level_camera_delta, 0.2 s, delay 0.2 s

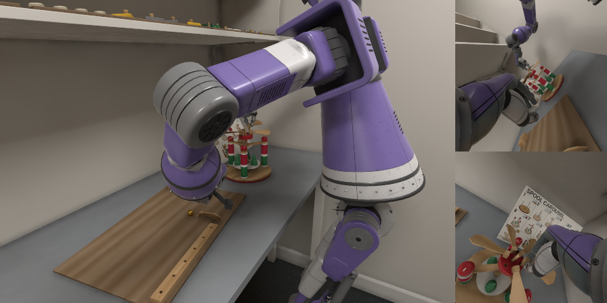R 85 270 1143, 3 100 3, -71 0 70, 1, tips 15 34 124, 16 56 125, 7 45 63, -10 43 56. L -51 376 760, -11 76 64, -37 57 -73, 16, tips 14 -32 124, 23 -62 125, 7 -62 125, -10 -40 66. Base. Camera 501, -1 33 94, 100 4 0

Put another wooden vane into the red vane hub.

R500501500500500500499t502511497i502490496r500499500 L483547461478521500501t500499500i500500500m500500500r500500500 B500500500
